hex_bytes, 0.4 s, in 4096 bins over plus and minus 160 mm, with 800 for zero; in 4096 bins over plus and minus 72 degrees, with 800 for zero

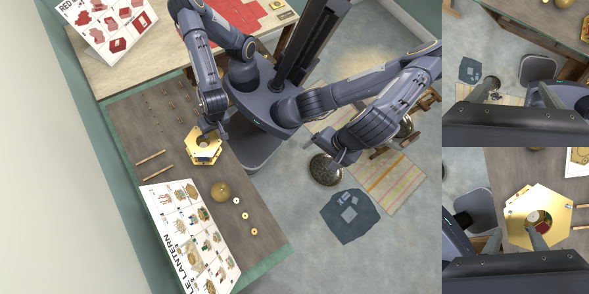R 8 756 330, -1 100 -2, -88 -1 -48, 52. L 352 613 191, 0 100 0, -74 0 67, 94. Base. Camera 908, 5 94 33, 100 -5 0

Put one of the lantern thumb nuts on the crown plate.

44F7906168097FD9A3871A9190FA527F980765699C800800800
